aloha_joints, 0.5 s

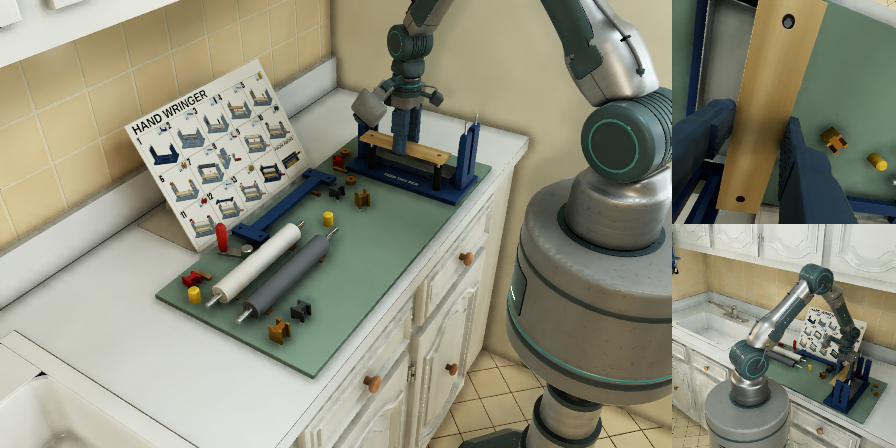R joints 42 41 105 8 36 -28, 434 -342 122, 3 8 -100, 36 93 9, 46. Torso joints 330. Base. Camera 290 936 852, 18 -78 -60, -98 -22 -2
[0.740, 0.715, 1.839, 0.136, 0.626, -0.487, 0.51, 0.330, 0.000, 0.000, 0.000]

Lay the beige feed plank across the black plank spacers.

[0.739, 0.752, 1.842, 0.139, 0.579, -0.491, 0.41, 0.330, 0.000, 0.000, 0.000]
